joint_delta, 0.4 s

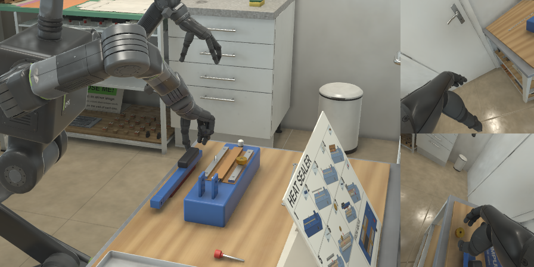R joints 127 14 -126 112 69 -25 55, 437 65 54, 0 2 -100, 50 87 2, 44, tips 15 17 124, 24 76 125, 6 76 126, -10 41 64, -22 39 58. L joints 16 69 35 125 76 -102 22, 386 428 195, 0 0 -100, -100 0 0, 96, tips 15 12 123, 21 -106 124, 4 -106 125, -13 -107 122, -28 -104 102. Torso joints 172. Base. Camera 736 -1506 753, -16 91 -39, 98 17 -1

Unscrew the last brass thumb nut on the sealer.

R535515512513512451571499t500500500i500500500m500500500r500499502l500500502 L497497497500495503499500 T502 B500500500
